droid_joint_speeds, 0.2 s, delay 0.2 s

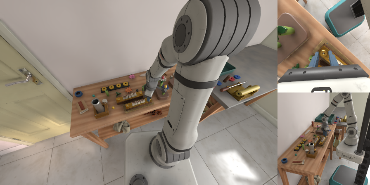R joints -6 11 138 0 31 124, 399 36 57, 1 0 -100, -88 47 0, 32. Torso joints 443. Base. Camera -1 145 647, 61 -4 -79, -7 -100 0

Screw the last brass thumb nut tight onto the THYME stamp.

[0.03, -0.52, 0.01, 0.00, 0.50, -0.03, 0.45, 0.000, 0.000, 0.000, 0.00]
